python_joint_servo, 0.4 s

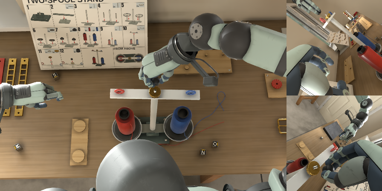R joints 140 30 62 112 25 -42 -78, 382 -3 1206, 0 0 -100, -13 99 0, 9, tips 14 28 104, 20 49 105, 4 51 105, -8 37 47. L joints 132 91 46 111 45 -47 -128, 382 280 1072, 9 -41 -91, -18 89 -42, 23, tips 14 -14 91, 14 -64 91, 5 -36 62, -8 -34 55. Torso joints 823. Base. Camera 77 30 1935, 35 0 -94, -3 -100 -1
right.servo_j([2.437, 0.518, 1.075, 1.946, 0.433, -0.731, -1.369])
right.gripper.move(0.009)
right.move_thumb(0.014, 0.028, 0.104)
right.move_index(0.020, 0.049, 0.105)
right.move_middle(0.004, 0.051, 0.105)
right.move_ring(-0.008, 0.037, 0.047)
left.servo_j([2.302, 1.594, 0.810, 1.942, 0.781, -0.826, -2.241])
left.gripper.move(0.023)
left.move_thumb(0.014, -0.014, 0.091)
left.move_index(0.014, -0.064, 0.091)
left.move_middle(0.005, -0.036, 0.062)
left.move_ring(-0.008, -0.034, 0.055)
torso.move(0.823)
base.move(0.000, 0.000, 0.000)

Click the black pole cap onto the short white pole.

right.servo_j([2.433, 0.521, 1.078, 1.995, 0.417, -0.706, -1.370])
right.gripper.move(0.000)
right.move_thumb(0.013, 0.041, 0.100)
right.move_index(0.019, 0.043, 0.103)
right.move_middle(0.004, 0.042, 0.102)
left.gripper.move(0.024)
left.move_thumb(0.014, -0.014, 0.090)
left.move_index(0.013, -0.064, 0.092)
